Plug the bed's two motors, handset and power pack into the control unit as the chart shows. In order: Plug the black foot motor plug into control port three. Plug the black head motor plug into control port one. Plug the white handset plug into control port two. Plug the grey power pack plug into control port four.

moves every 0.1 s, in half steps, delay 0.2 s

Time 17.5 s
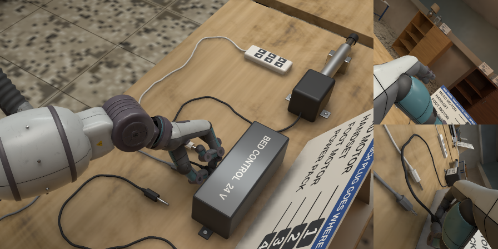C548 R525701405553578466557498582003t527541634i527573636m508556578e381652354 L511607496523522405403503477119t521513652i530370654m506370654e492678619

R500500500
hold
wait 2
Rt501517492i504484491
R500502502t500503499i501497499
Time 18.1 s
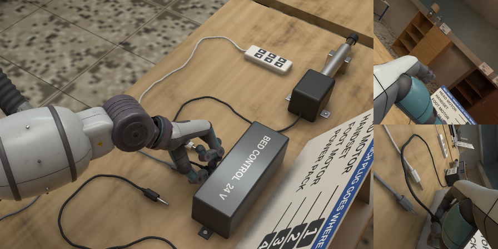C548 R525701405552578466557498582003t527541634i527573636m509556578e381652355 L511607496523522405403503477119t521513652i530370654m506370654e492678619

R499504504t500499500i499501500
hold
Rt500499500i499502500
Rt501499500i499502500
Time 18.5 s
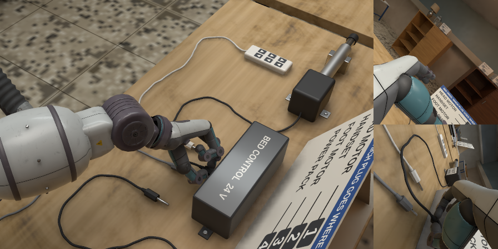C548 R525700405552578466557498582005t526540634i528574636m508556578e381652355 L511607496523522405403503477119t521513652i530370654m506370654e492678619

Rt501497500i499503500
hold
Rt501498500
hold
hold
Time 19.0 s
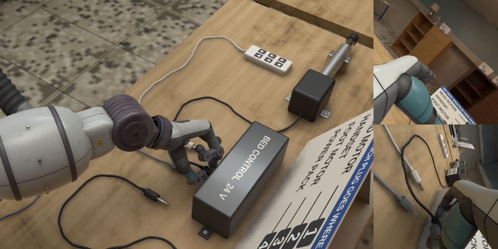C548 R525701405552578466557498582009t526537634i527576636m508556578e382652355 L511607496523522405403503477119t521513652i530370654m506370654e492678619

Rt500501500
Rt499502500i500501500m500499504
Rt498503499i500501499m500499508
hold
Rm500500505
Rt499502500
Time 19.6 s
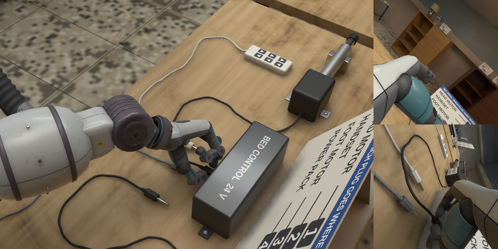C548 R525701405552578466557498582008t526537634i527578636m508554584e382652355 L511607496523522405403503477119t521513652i530370654m506370654e492678619

R500498500t499500500i499502500
R495484503t499499500m500500503
R489468506m500500504
R467454501m500500504
R443452491m500500503
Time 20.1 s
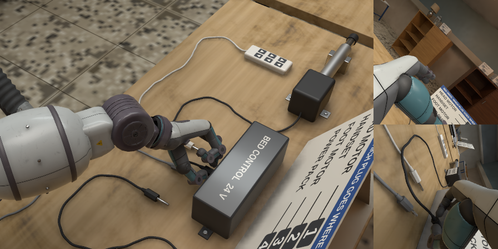C548 R525700405552578466557498582009t525538634i526579635m508554588e381652354 L511607496523522405403503477119t521513652i530370654m506370654e492678619

R421468473e425478473
R411492461502500502500
R410514459
R415522464502498502500
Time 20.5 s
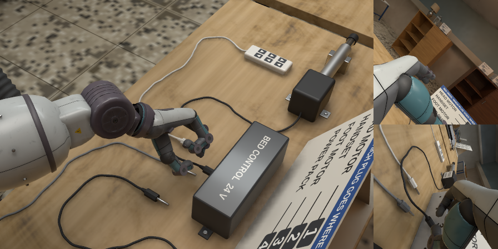C548 R515692404553578465557498582010t524537633i526580636m508554592e372648351 L511607496523522405403503477119t521513652i530370654m506370654e492678619

R430524472
R446520481
R471514491
Re490496498
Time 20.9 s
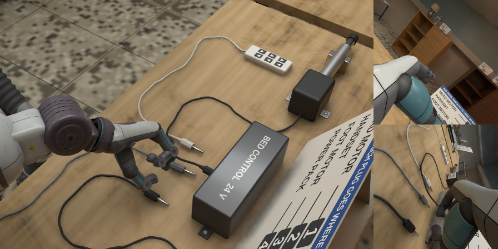C548 R498695396552578466556498583010t524537633i526580636m508554592e354650346 L511607496523522405403503477119t521513652i530370654m506370654e492678619

R500504500
R500500500
hold
hold
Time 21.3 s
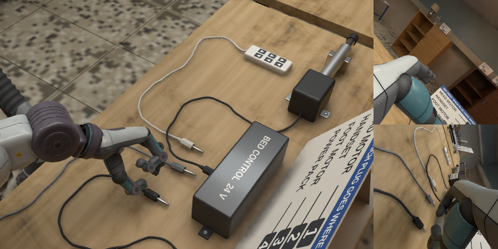C548 R494697395552579467556498583010t524537633i526580636m508554592e350650346 L511607496523522405403503477119t521513652i530370654m506370654e492678619

R500520500
R502540500
R500560500
R500560500e502524500
